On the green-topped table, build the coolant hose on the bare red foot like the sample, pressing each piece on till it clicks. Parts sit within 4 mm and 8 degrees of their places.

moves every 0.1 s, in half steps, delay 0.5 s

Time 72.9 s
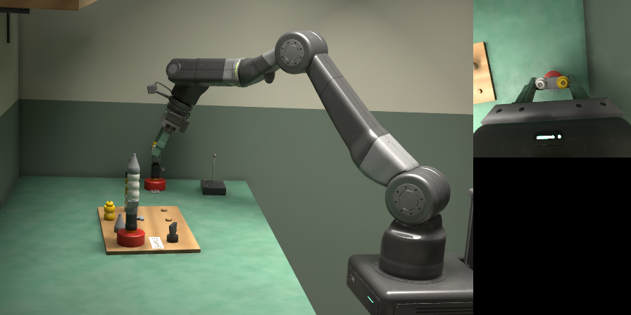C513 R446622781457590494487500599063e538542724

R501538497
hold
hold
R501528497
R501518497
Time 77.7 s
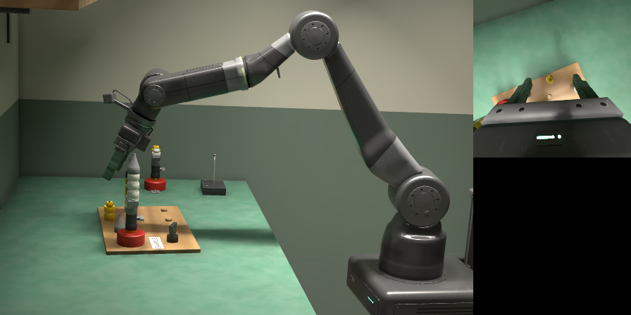C513 R430619697456590504508499600084e539530680

hold
R502500499
R502500499500502500500
hold
R504498499500500500500
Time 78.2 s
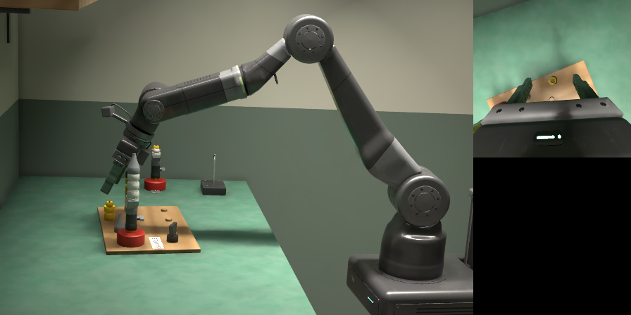C513 R429624697456589504508499600084e538531680

hold
R502498499500500500460
R500514500
R496540501
R496556501
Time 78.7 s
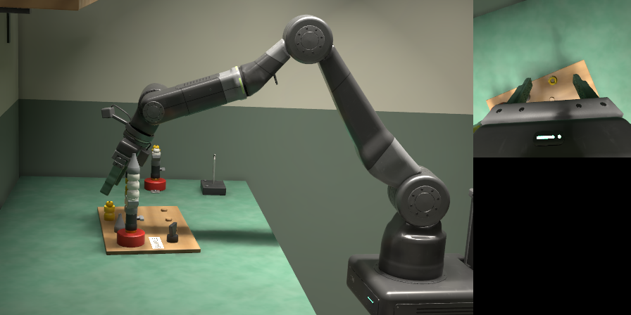C513 R429625697456590504508499600084e537531680

R498558501
R502546499
R504532499
R504520499
R502510499
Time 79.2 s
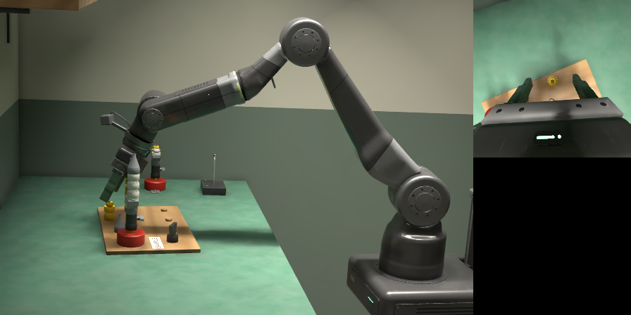C513 R429632697456590504508499600061e534534680

R502504499
hold
hold
R502498499500500500460
R500498500500500500460
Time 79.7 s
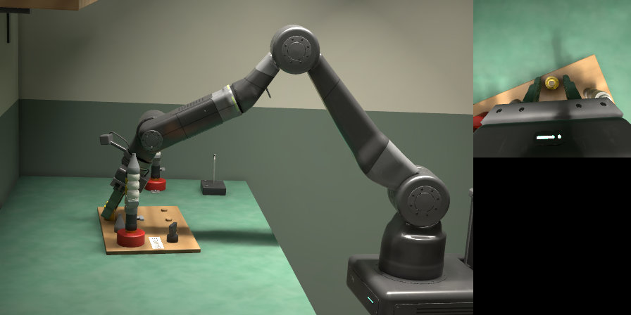C513 R429641697456590504508499600044e531537680

R500498500500500500460
R502498499
R502498499500500500466
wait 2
R504486499
R504466499
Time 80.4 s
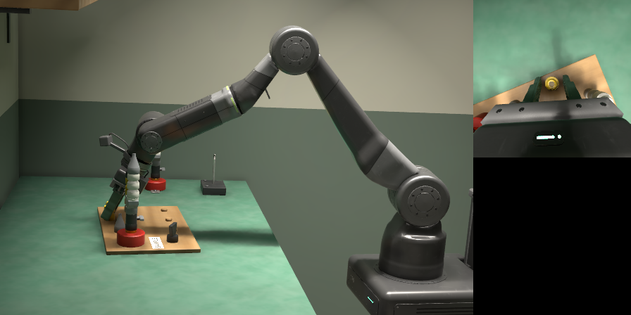C513 R428641697456590504508500600025e530538680

R505440507
R505418519500504500500
R509416543500508500500
R512426570500510500500
R516442592500514500500
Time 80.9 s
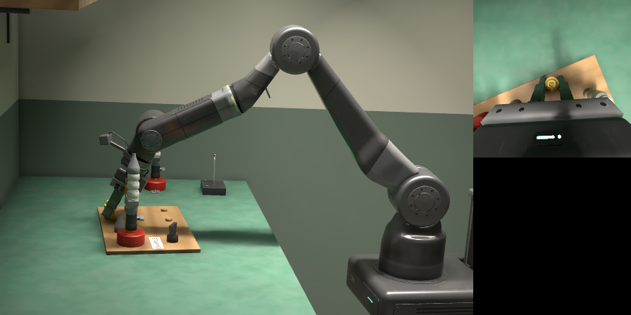C513 R429638697456590504508500600024e532536680

R519456599500516500500
R520464603500516500500
R521466605500518500500
R519466606500520500500
R520466603502520499500
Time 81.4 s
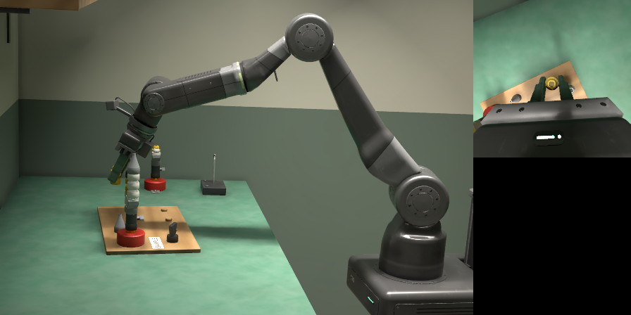C513 R431619711456590507516500599024e539530686

R520466603502518499500
R520464603500518500500
R521464605500518500500
R520466603501518502500
R520466603503516501500
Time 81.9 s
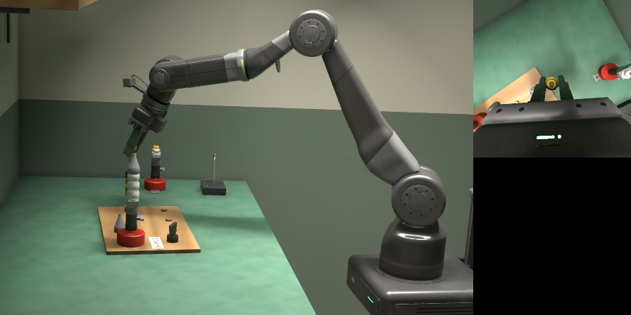C513 R437610740459590514532500595024e542529696

R520466603502516499500
R520486597500514500500
R517514583500510500500
R512530557502506499500
R507534525
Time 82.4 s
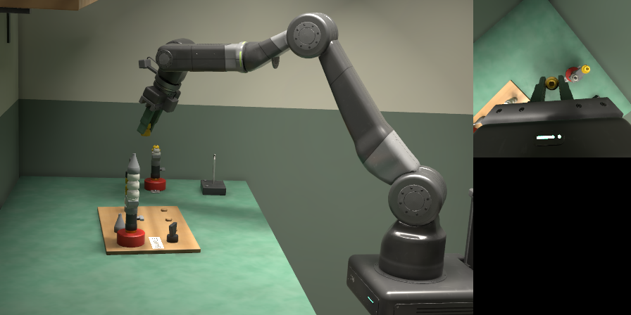C513 R442601768461590521547500588024e542531707

R504530505
R503520497501500502500
R503512497
R504506499
R502502499
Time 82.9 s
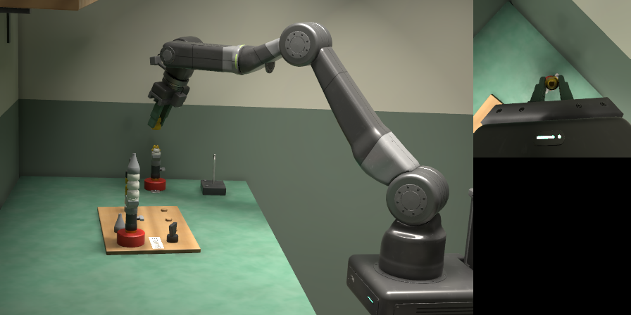C513 R446605787464590524554499584024e539537717

hold
hold
R503500497
R503508497
R504518494
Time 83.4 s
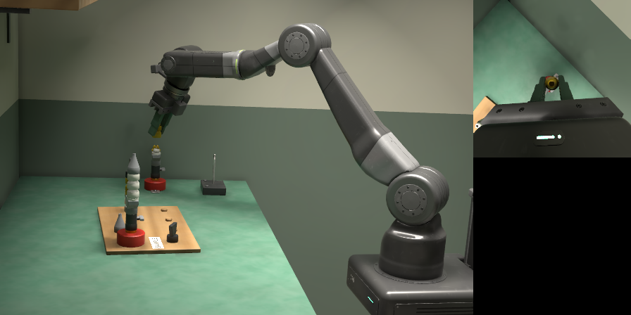C513 R446609787463590524554500584024e539537717

R505522496
R503518497
R502516499
R502516499
R502518499
R503518497
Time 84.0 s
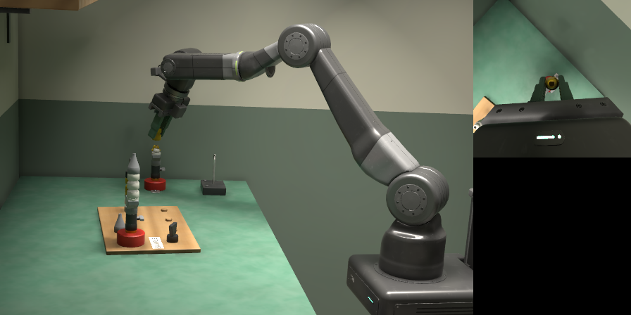C513 R446612787463590524554500584024e539538717

R503518497
R503522497
R503530497
R503538497
hold
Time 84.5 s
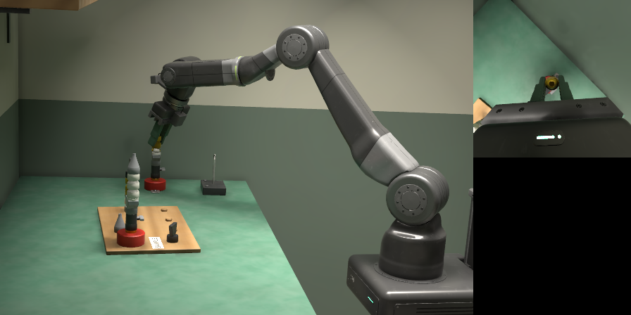C513 R446616787463590524554500584024e538539717

hold
R504528494
R504518494
R502510495
R502502495
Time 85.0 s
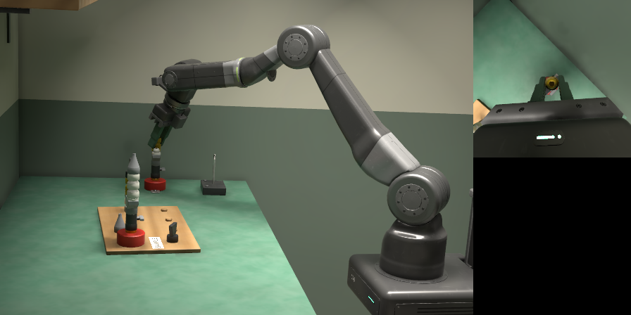C513 R446617787461588526554500584025e538538717

R504500494
hold
hold
R504496499500500500500
hold
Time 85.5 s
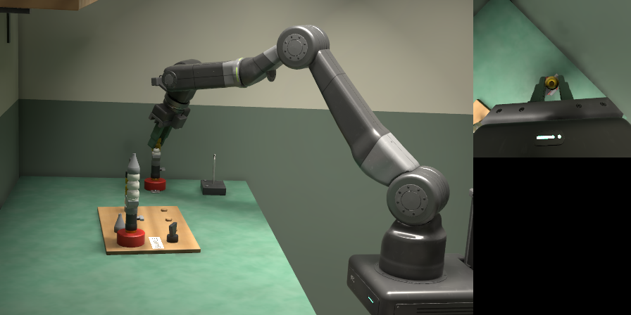C513 R446617787462589525554499584024e538539717

hold
hold
R503496497500500500520
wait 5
R502494499
R503476497497500499500
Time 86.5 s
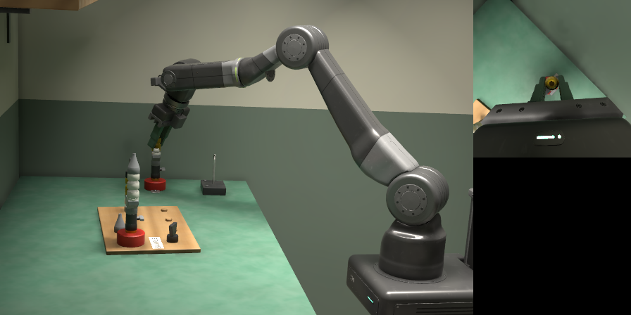C513 R446617787462589525554499584024e538539717

R504452494
R504426492
R508420474500492500500
R514440438500480500500
R518470408500472500500
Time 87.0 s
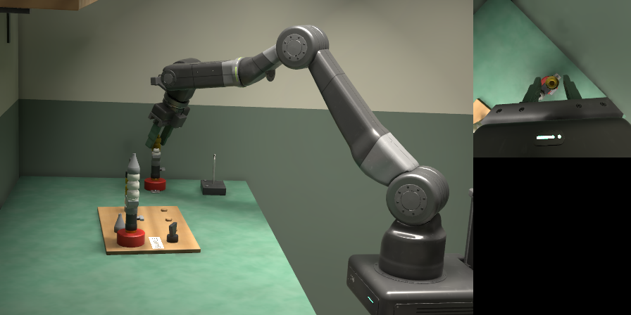C513 R446616787463589525554499584044e538538717

R519494400500466500500
R518508402499464498500
R518510408499464498500
R518510415500464500500
R518510419500464500500
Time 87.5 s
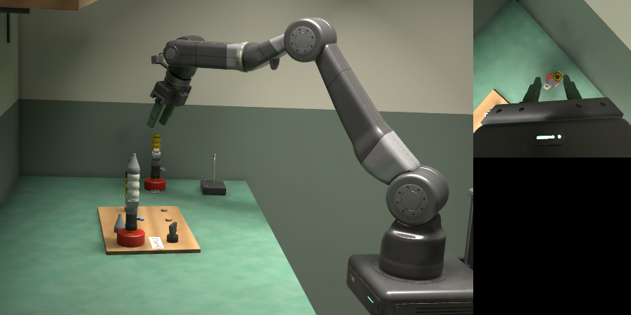C513 R448600778461590520546500589044e546530710

R516508422499464498500
R516508422497464499500
R518508426498464501500
R517508428500464500500
R517506428500464500500
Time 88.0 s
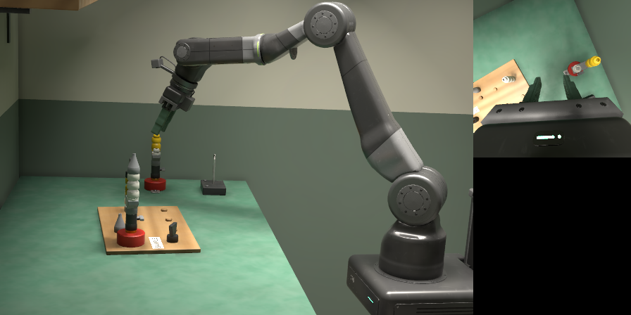C513 R451602753457590507514499599044e553523702

R517508428499464498500
R517508428499464498500
R517508430500464500500
R517508430500464500500
R517506430500464500500
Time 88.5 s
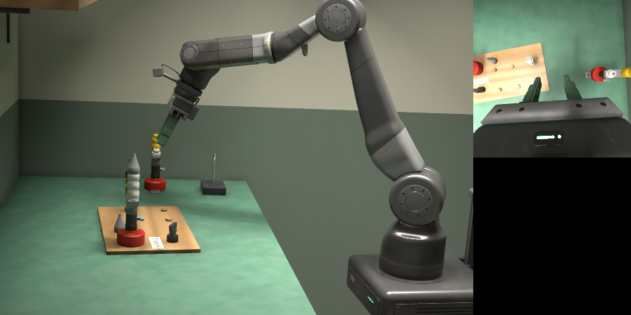C513 R454605735457590493483500599044e557520697

R518508427500462500500
R518508427500464500500
R518508427499464498500
R520508425499464498500
R520510420500464500500
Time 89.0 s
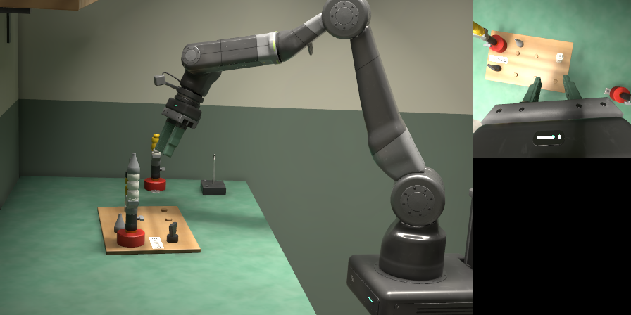C513 R458607714463590478448500586044e559518692

R523510417500464500500
R524510413500464500500
R524512406500464500500
R524520406500466500500
R523532415500472500500
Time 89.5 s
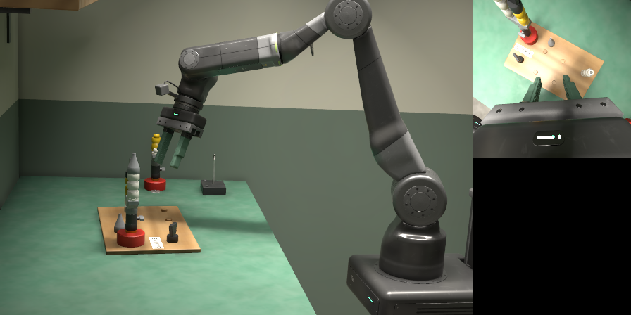C513 R462610693473591467422500563044e559518687

R517538434500480500500
R511536464498490501500
R504532488
R501522497500498500500
R502514499
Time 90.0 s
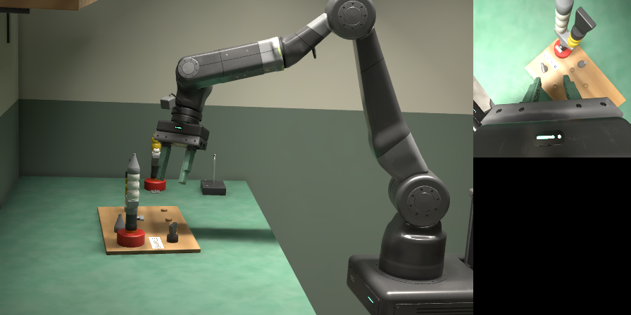C513 R468615669485591461406500535044e558518679

R503508501500500500500
R503504501
hold
hold
R504526499
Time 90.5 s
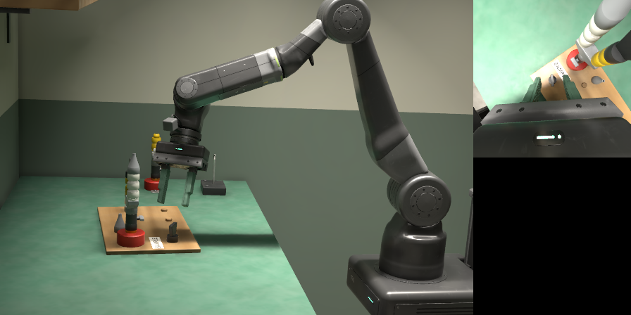C513 R469624662488591460404500527044e555520677

R504552501500498500500
R503564501
R503558501
R504544499
R502528499
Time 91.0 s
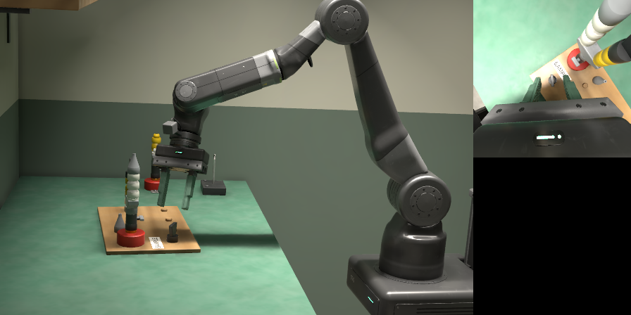C513 R469625662488591460404500528044e554520678

R502516499
R503510501
hold
hold
hold
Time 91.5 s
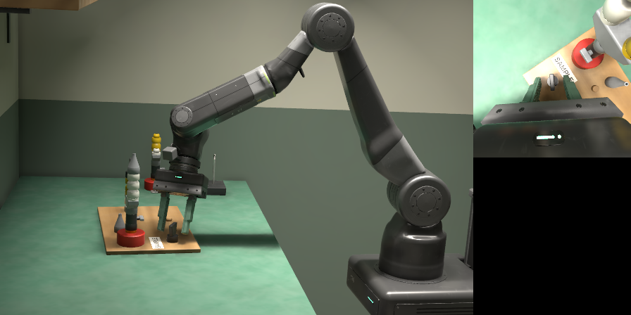C513 R470640662489591460404500527044e546525677

R502498499500498500460
R502498499500498500460
R502498499500500500460
hold
hold
R502500499500500500475
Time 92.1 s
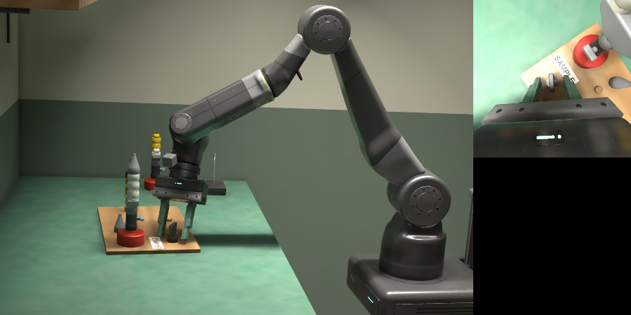C513 R470642662489591460404500527044e545526677

hold
hold
R502488499
R502468499
R498448513501506502500
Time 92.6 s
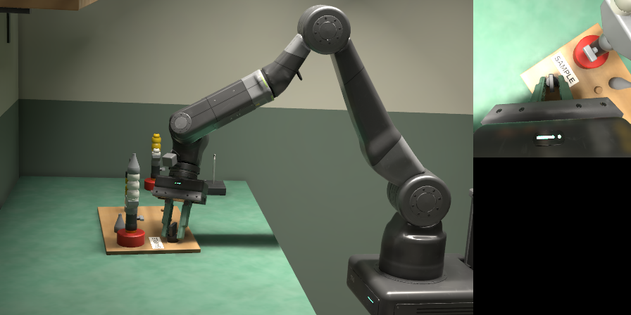C513 R470642662489591460404500526024e545526677

R491436535501516502500
R488436555500526500500
R485448565500532500500
R484462567500536500500
R483470566500536500500
R484474563500536500500
R487476558500538500500
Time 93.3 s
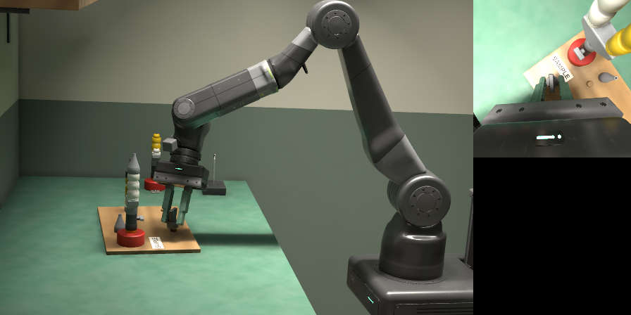C513 R468630667485591461406499534024e553521680

R488478555500538500500
R488480555501538502500
R487482553501536502500
R489482553500536500500
R491482552500538500500
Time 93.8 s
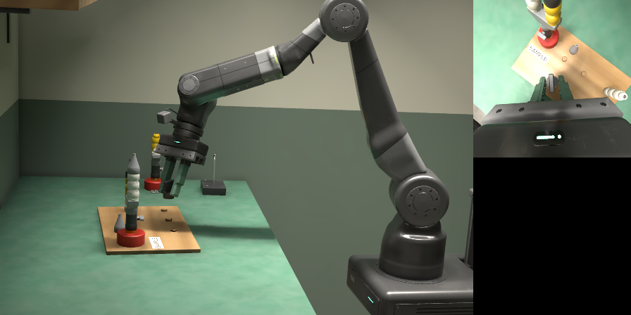C513 R464622683475591466420500560024e556519684

R490484550500538500500
R490484550501536502500
R490484548501536502500
R492484548500538500500
R492486548500538500500
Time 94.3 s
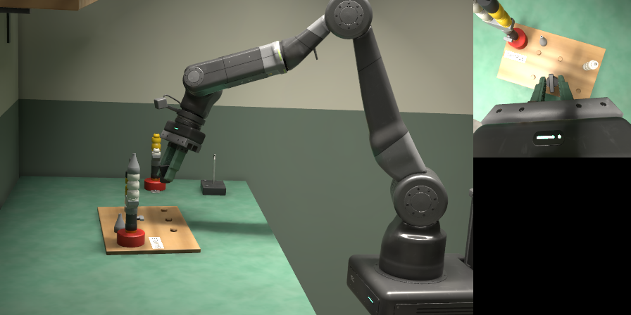C513 R461617698465591477446500584024e559518687

R492486550502536499500
R492484548502536499500
R492484548500538500500
R494484547501538502500
R494484549501538502500
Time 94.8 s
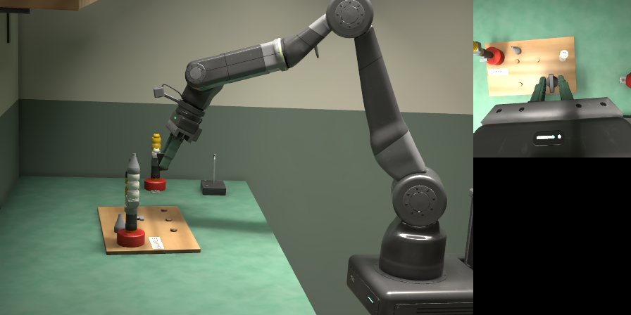C513 R458613713458591492482501598024e560518689

R494484549500536500500
R494484547500536500500
R494484547500538500500
R494484549501538502500
R494484549501536502500
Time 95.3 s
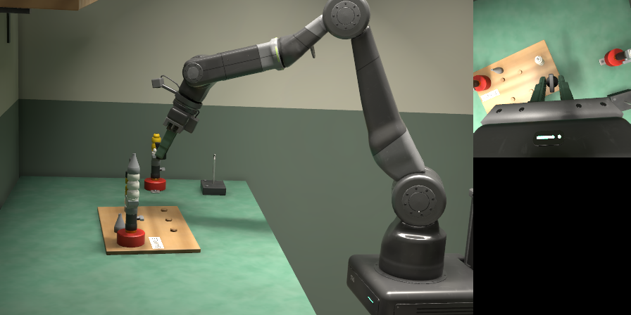C513 R455609727458591507517500599024e558518691

R494484549500536500500
R494484549500538500500
R495484551500538500500
R496482553502536499500
R494482555502536499500
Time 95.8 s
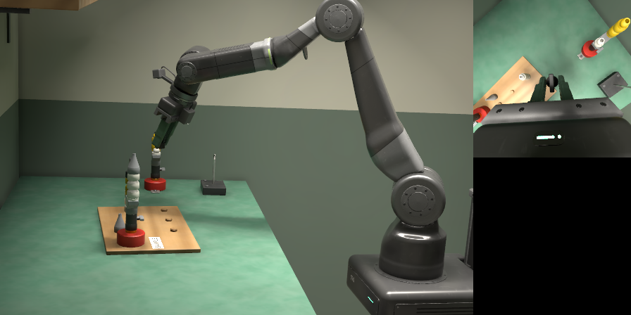C513 R453605740463590521550501587024e554521694

R494482555500538500500
R493482556501538502500
R494482560501536502500
R493482562500536500500
R491482569500536500500
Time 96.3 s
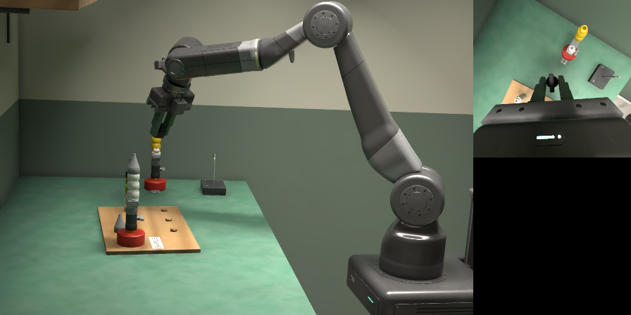C513 R451601755473591532577500564024e547526698

R490488574502536499500
R489492576502534499500
R490502565501524502500
R494516543501512502500
R500520519
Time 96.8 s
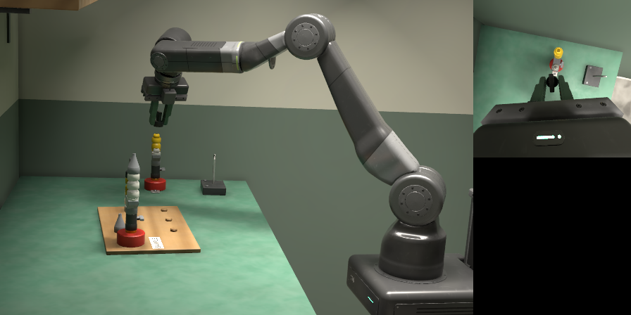C513 R449597771485591539594501534024e537535706

R501516504
R502510499
R501508497
hold
R503500497
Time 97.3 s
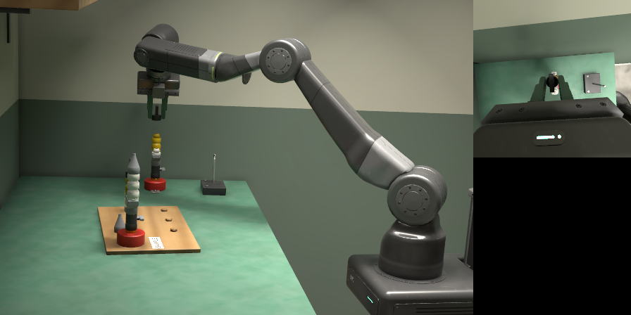C513 R446598788494591542599501512024e528547714

hold
hold
hold
R504508494499502498500
R507518491
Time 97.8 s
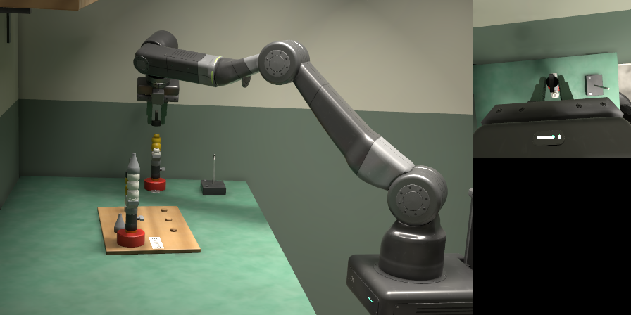C513 R446601788494591542599501513024e528548714

R505522492
R504518494
R503516497
R504516499
R504516499
R504518499
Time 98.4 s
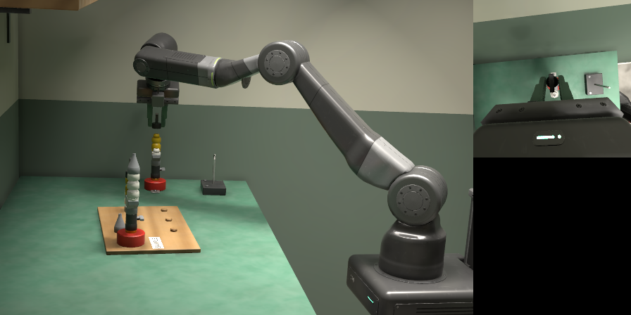C513 R447604787495591542599500512024e528547714

R501524497
R501530497
R503534497
R503534497
R503536497
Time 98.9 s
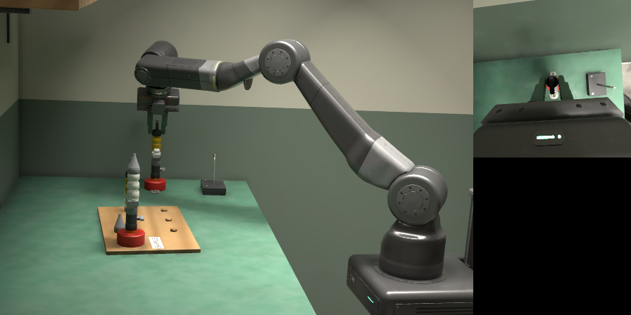C513 R447608787495591542599500512024e528547714

R503534497
R503526497
R503516497
R501508497
R501502497
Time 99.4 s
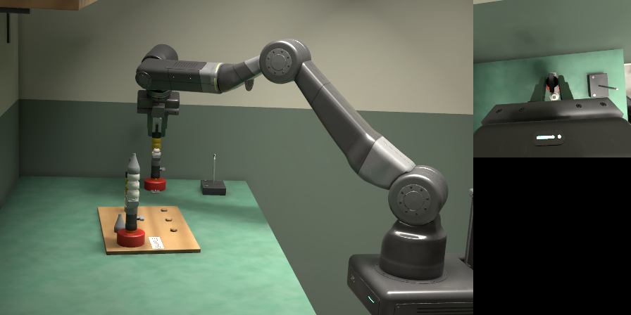C513 R447609787493590544599501512024e528547714

R501500497
R503500497497500499500
hold
hold
R503500497500500500520
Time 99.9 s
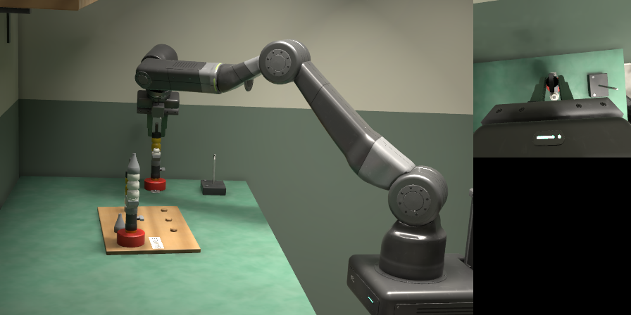C513 R447609787495590543599500512024e528548714

hold
hold
hold
hold
hold
